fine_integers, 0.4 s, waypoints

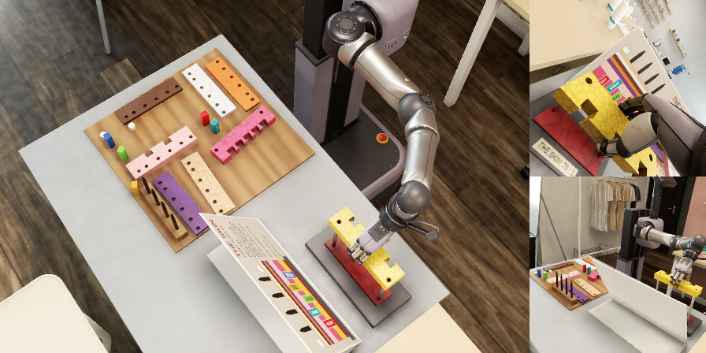R 543 -465 192, -5 0 -100, -1 -100 0, 50, tips 13 8 104, 19 70 106, 3 71 105, -10 71 102. Base. Camera 804 -929 1576, -37 25 -90, 60 80 -2
54311,-46488,19208,31398,-198,-809,4953,1285,823,10444,1855,7009,10563,294,7063,10537,-1026,7104,10198,0,0,0

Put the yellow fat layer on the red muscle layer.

54235,-46529,13977,31397,-197,-826,3442,1297,3314,9958,1821,5624,10440,281,6270,10362,-1037,6756,10186,1,-1,1
